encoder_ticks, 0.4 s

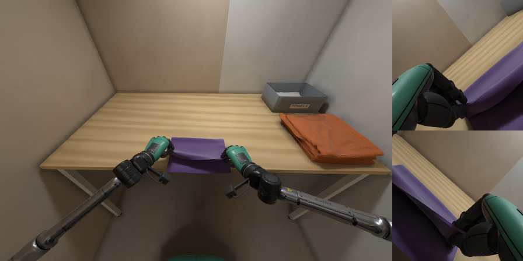R joints 35 62 -66 126 -22 -42 83, 484 -121 46, 52 17 -84, 79 28 55, 0, tips 15 44 124, 22 52 126, 3 49 126, -12 46 122, -27 48 109. L joints 11 42 -31 122 0 -37 39, 515 114 62, 52 -18 -84, -78 30 -55, 0, tips 15 -39 125, 22 -55 127, 3 -49 127, -13 -47 122, -28 -49 109. Torso joints 246. Base. Head 0 34. Camera 142 0 506, 75 0 -66, 0 -100 0
2449,2758,1300,3480,1797,1574,2991,0,15,44,124,22,52,126,3,49,126,-12,46,122,-27,48,109,2174,2524,1701,3437,2050,1630,2495,0,15,-39,125,22,-55,127,3,-49,127,-13,-47,122,-28,-49,109,246,0,0,2048,2049,2439

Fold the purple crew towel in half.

2442,2761,1301,3482,1789,1575,2996,0,21,84,98,18,25,112,5,36,118,-12,47,122,-27,49,109,2166,2527,1704,3441,2047,1631,2496,0,22,-84,98,19,-26,112,6,-34,117,-13,-47,122,-28,-49,109,246,0,0,2048,2049,2439
